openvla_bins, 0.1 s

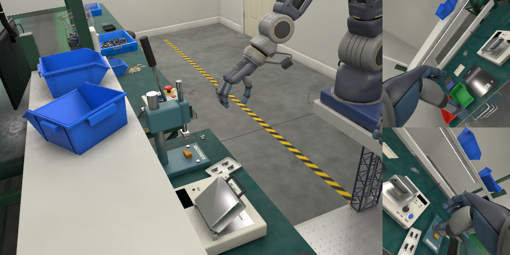R 120 -71 911, -1 85 52, -93 18 -31, 41, tips 13 13 104, 18 66 105, 3 66 105, -10 67 102. L 341 -1 534, 9 84 53, 93 -27 26, 81, tips 13 10 103, 18 -89 104, 3 -89 105, -11 -90 102. Camera 1482, -9 -84 -53

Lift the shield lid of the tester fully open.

130 144 122 126 125 132 132 128 128 128 128 128 128 128 128 128 128 128 128 128 128 128 128 128 128 255 128 128 128 128 128 128 128 128 128 128 128 128
